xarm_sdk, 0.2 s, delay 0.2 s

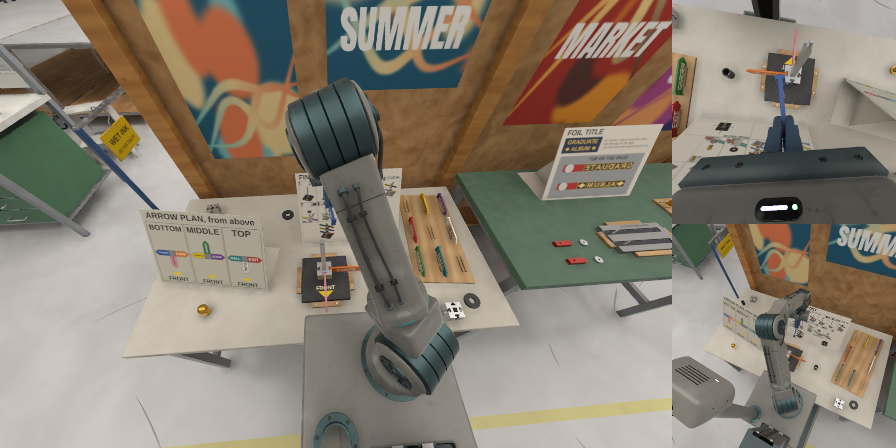R 487 141 301, -33 3 -94, -20 97 10, 5. Base. Camera -3 146 834, 60 -3 -80, -6 -100 0
arm.set_servo_cartesian([486.9, 140.9, 300.8, 174.1, -18.4, -166.4])
arm.set_gripper_position(37)
base.move(0.0, 0.0, 0.0)

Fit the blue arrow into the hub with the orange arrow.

arm.set_servo_cartesian([456.5, 211.8, 292.8, 172.9, -17.6, -135.1])
arm.set_gripper_position(0)
base.move(0.1, 0.0, 0.0)
